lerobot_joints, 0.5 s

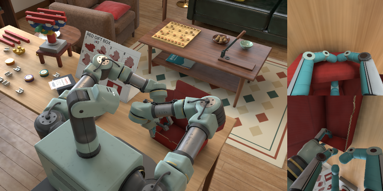R joints 98 1 -109 116 -156 100 120, 469 75 855, 59 7 -81, -72 50 -48, 9, tips 0 0 147, 16 10 108, -16 10 109. L joints 94 22 -115 91 -114 72 81, 555 93 767, 14 -5 -99, 85 52 9, 10, tips 0 12 130, 8 0 126, -16 -11 134. Torso joints 275. Base. Camera -249 -412 1806, 59 46 -67, 62 -79 0
{"right_j1.pos": 98.4, "right_j2.pos": 0.6, "right_j3.pos": -108.7, "right_j4.pos": 115.8, "right_j5.pos": -156.1, "right_j6.pos": 100.4, "right_j7.pos": 119.9, "right_grip.pos": 6, "right_thumb_x.pos": 0.0, "right_thumb_y.pos": 0.0, "right_thumb_z.pos": 147.0, "right_index_x.pos": 16.4, "right_index_y.pos": 9.6, "right_index_z.pos": 108.2, "right_middle_x.pos": -16.0, "right_middle_y.pos": 9.8, "right_middle_z.pos": 108.6, "left_j1.pos": 94.0, "left_j2.pos": 22.1, "left_j3.pos": -114.8, "left_j4.pos": 90.6, "left_j5.pos": -113.6, "left_j6.pos": 71.6, "left_j7.pos": 81.4, "left_grip.pos": 7, "left_thumb_x.pos": 0.0, "left_thumb_y.pos": 12.5, "left_thumb_z.pos": 129.8, "left_index_x.pos": 7.6, "left_index_y.pos": 0.2, "left_index_z.pos": 126.1, "left_middle_x.pos": -16.1, "left_middle_y.pos": -11.1, "left_middle_z.pos": 133.5, "t1.pos": 275.3, "forward.pos": 0.0, "left.pos": 0.0, "turn_left.pos": 0.0}

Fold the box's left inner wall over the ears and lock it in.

{"right_j1.pos": 98.4, "right_j2.pos": 0.7, "right_j3.pos": -108.7, "right_j4.pos": 115.8, "right_j5.pos": -156.1, "right_j6.pos": 100.3, "right_j7.pos": 119.9, "right_grip.pos": 7, "right_thumb_x.pos": 0.0, "right_thumb_y.pos": -0.3, "right_thumb_z.pos": 147.1, "right_index_x.pos": 16.4, "right_index_y.pos": 9.7, "right_index_z.pos": 108.4, "right_middle_x.pos": -16.1, "right_middle_y.pos": 9.9, "right_middle_z.pos": 108.5, "left_j1.pos": 93.9, "left_j2.pos": 22.1, "left_j3.pos": -114.8, "left_j4.pos": 90.5, "left_j5.pos": -113.6, "left_j6.pos": 71.6, "left_j7.pos": 81.3, "left_grip.pos": 13, "left_thumb_x.pos": 0.0, "left_thumb_y.pos": 16.5, "left_thumb_z.pos": 129.8, "left_index_x.pos": 11.7, "left_index_y.pos": -2.9, "left_index_z.pos": 126.9, "left_middle_x.pos": -18.1, "left_middle_y.pos": -13.1, "left_middle_z.pos": 132.9, "t1.pos": 275.3, "forward.pos": 0.0, "left.pos": 0.0, "turn_left.pos": 0.0}
